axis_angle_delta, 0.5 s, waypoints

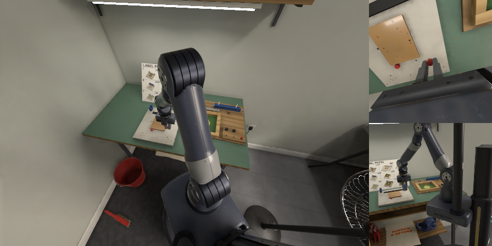R 479 10 86, 0 -1 -100, -62 -78 1, 15. Base. Camera 9 121 729, 56 -27 -79, -44 -90 0

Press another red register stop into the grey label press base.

position: 2.8 4.6 -3.0; rotation: 0.77 -0.63 0.10 0.3; gripper: 0.0
base: 0.0 0.0 0.0
